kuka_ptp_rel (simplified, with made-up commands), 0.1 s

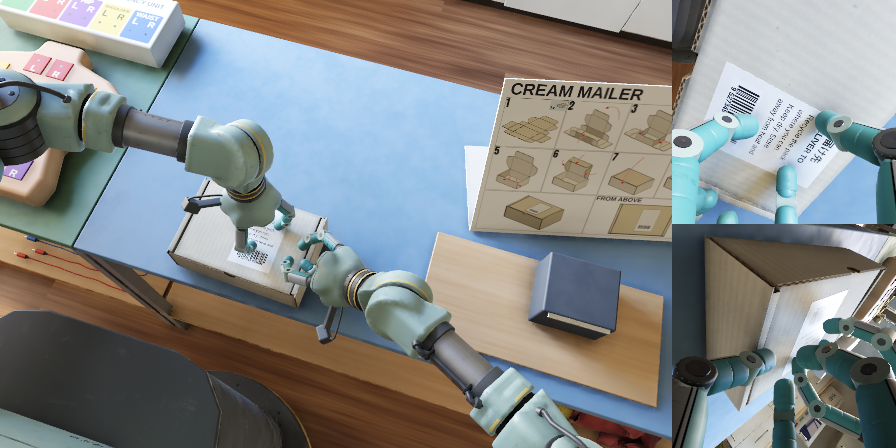R joints 50 61 -80 118 84 -29 -12, 435 -141 98, 31 72 -62, 24 57 79, 21, tips 0 -16 145, 17 10 146, -17 10 146. L joints 82 4 -101 84 112 -93 -14, 469 -52 91, -2 0 -100, 55 84 -1, 51, tips 0 36 148, 27 -16 147, -30 -15 148. Torso joints 347. Base. Camera 166 -278 921, 39 11 -92, 29 -96 1

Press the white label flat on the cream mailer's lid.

R: GRIP(25.3)
L: PTP_REL {A1 0.10, A2 0.08, A3 -0.34, A4 1.23, A5 -0.61, A6 0.13, A7 1.15}
L: GRIP(48.6)
